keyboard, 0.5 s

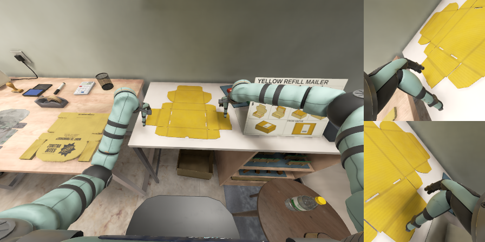R 233 492 486, 0 99 -12, 1 12 99, 81, tips 13 -10 103, 18 89 104, 3 90 105. L -181 472 415, -1 100 -9, -10 -9 -99, 81, tips 13 10 103, 18 -89 104, 3 -90 105. Base. Head 1 47. Camera 573, 0 77 64, 100 0 0

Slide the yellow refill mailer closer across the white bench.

R> d2 f5 w2 L> d16 f30 w97 k3 e2
